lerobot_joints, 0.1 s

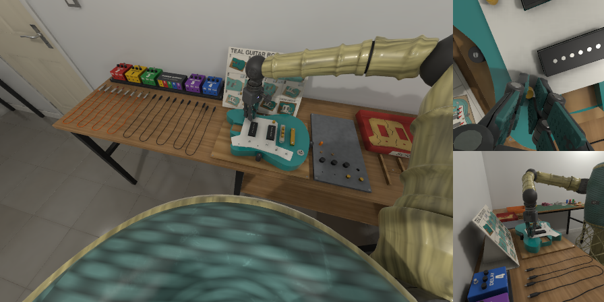R joints 107 28 64 101 -78 -71 -158, 735 -35 85, 0 0 -100, -72 70 0, 12. Torso joints 648. Base. Head 7 55. Camera 122 8 636, 57 7 -82, 12 -99 0
{"j1.pos": 107.0, "j2.pos": 28.4, "j3.pos": 64.3, "j4.pos": 101.3, "j5.pos": -78.3, "j6.pos": -70.6, "j7.pos": -158.4, "grip.pos": 10, "t1.pos": 648.4, "forward.pos": 0.0, "left.pos": 0.0, "turn_left.pos": 0.0, "pan.pos": 6.8, "tilt.pos": 55.0}

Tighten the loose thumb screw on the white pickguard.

{"j1.pos": 106.3, "j2.pos": 28.6, "j3.pos": 64.9, "j4.pos": 101.2, "j5.pos": -78.8, "j6.pos": -71.0, "j7.pos": -164.8, "grip.pos": 0, "t1.pos": 647.6, "forward.pos": 0.1, "left.pos": 0.0, "turn_left.pos": 0.0, "pan.pos": 6.8, "tilt.pos": 54.9}
